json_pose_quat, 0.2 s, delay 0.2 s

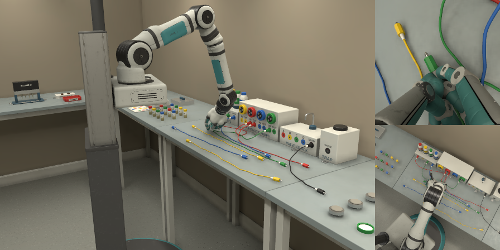R 483 312 25, -15 63 -77, 17 -75 -64, 21, tips 0 30 93, 9 -3 148, -4 -9 129, 7 -13 111, -9 -3 148. Base. Camera -125 -1477 578, 25 93 -27, 96 -27 -3
{"arm": {"position": [0.483, 0.312, 0.025], "rotation": [0.340, -0.933, -0.107, 0.039], "gripper": 0.021, "thumb": [0.000, 0.030, 0.093], "index": [0.009, -0.003, 0.148], "middle": [-0.004, -0.009, 0.129], "ring": [0.007, -0.013, 0.111], "little": [-0.009, -0.003, 0.148]}, "base": [0.000, 0.000, 0.000]}

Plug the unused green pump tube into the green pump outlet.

{"arm": {"position": [0.474, 0.311, 0.025], "rotation": [0.340, -0.934, -0.105, 0.039], "gripper": 0.024, "thumb": [0.000, 0.028, 0.100], "index": [0.005, -0.002, 0.146], "middle": [-0.008, -0.012, 0.123], "ring": [0.010, -0.015, 0.105], "little": [-0.005, -0.003, 0.146]}}
